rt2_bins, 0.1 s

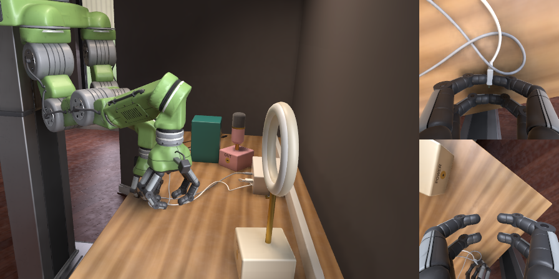R 515 -519 911, 0 0 -100, -83 -56 0, 26, tips 18 -21 130, 18 21 131, -18 21 131, -18 -21 131. L 381 -222 764, -6 2 -100, -32 -95 0, 4, tips 17 10 130, 18 -10 130, -18 -5 128, -18 5 129. Base. Camera 648 -1212 1292, -6 95 -30, 100 8 4

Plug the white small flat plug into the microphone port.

0 131 136 133 129 128 127 202 128 128 128 128 128 128 128 128 128 128 128 128 127 140 132 130 132 116 255 128 128 128 128 128 128 128 128 128 128 128 128 128 128 128
